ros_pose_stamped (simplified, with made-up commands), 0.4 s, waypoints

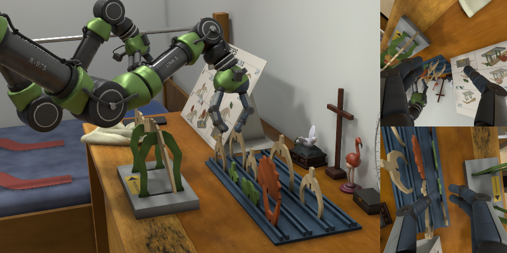R 664 -28 155, -17 -40 -90, -99 7 16, 19, tips 0 -19 145, 12 18 147, -12 18 147. L 537 296 208, 23 -46 -86, 68 71 -20, 79, tips 0 49 145, 12 -48 147, -12 -47 147. Base. Camera 227 -1244 593, 25 91 -32, 96 -28 -4
right_pose: {position: {x: 0.6642, y: -0.0277, z: 0.1547}, orientation: {x: 0.678, y: -0.701, z: 0.085, w: 0.205}}
right_gripper: {position: 0.0194}
right_thumb: {thumb_x: 0.0000, thumb_y: -0.0188, thumb_z: 0.1451}
right_index: {index_x: 0.0115, index_y: 0.0177, index_z: 0.1465}
right_middle: {middle_x: -0.0115, middle_y: 0.0177, middle_z: 0.1465}
left_pose: {position: {x: 0.5373, y: 0.2957, z: 0.2082}, orientation: {x: 0.337, y: 0.903, z: -0.184, w: 0.195}}
left_gripper: {position: 0.0794}
left_thumb: {thumb_x: 0.0000, thumb_y: 0.0489, thumb_z: 0.1453}
left_index: {index_x: 0.0115, index_y: -0.0478, index_z: 0.1467}
left_middle: {middle_x: -0.0115, middle_y: -0.0472, middle_z: 0.1469}
base: {forward: 0.0000, left: 0.0000, turn_left: 0.000}

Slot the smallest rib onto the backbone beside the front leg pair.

right_pose: {position: {x: 0.7125, y: -0.0353, z: 0.1203}, orientation: {x: 0.672, y: -0.672, z: 0.218, w: 0.221}}
right_gripper: {position: 0.0191}
right_thumb: {thumb_x: 0.0000, thumb_y: -0.0187, thumb_z: 0.1448}
right_index: {index_x: 0.0115, index_y: 0.0172, index_z: 0.1466}
right_middle: {middle_x: -0.0115, middle_y: 0.0172, middle_z: 0.1466}
left_pose: {position: {x: 0.5373, y: 0.2955, z: 0.2084}, orientation: {x: 0.337, y: 0.902, z: -0.185, w: 0.195}}
left_gripper: {position: 0.0799}
left_thumb: {thumb_x: 0.0000, thumb_y: 0.0492, thumb_z: 0.1452}
left_index: {index_x: 0.0115, index_y: -0.0482, index_z: 0.1467}
left_middle: {middle_x: -0.0115, middle_y: -0.0476, middle_z: 0.1469}
base: {forward: 0.0000, left: 0.0001, turn_left: 0.000}
